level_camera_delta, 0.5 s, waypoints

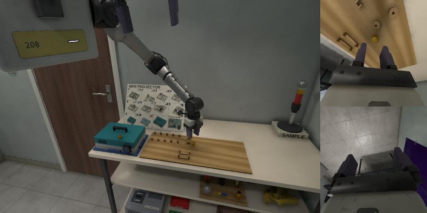R -21 -11 411, 13 99 8, 97 -11 -24, 94. L 162 542 822, 0 100 0, 86 1 50, 37. Base. Camera 640, -2 41 91, 100 4 0

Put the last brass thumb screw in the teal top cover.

R500500500 L505562502501499499500 B500500500
